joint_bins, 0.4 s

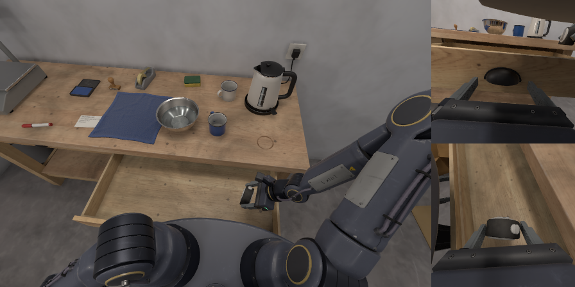R joints 13 45 3 139 115 16 -28, 297 -81 169, 10 58 -81, 99 -16 0, 75. L joints 115 109 -26 101 68 99 -57, 87 177 46, 100 0 -9, 0 -100 0, 110. Torso joints 582. Camera 42 9 883, 56 7 -83, 12 -99 0

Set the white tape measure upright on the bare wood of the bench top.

123 98 162 110 149 97 188 152 128 128 128 128 128 128 128 255 128
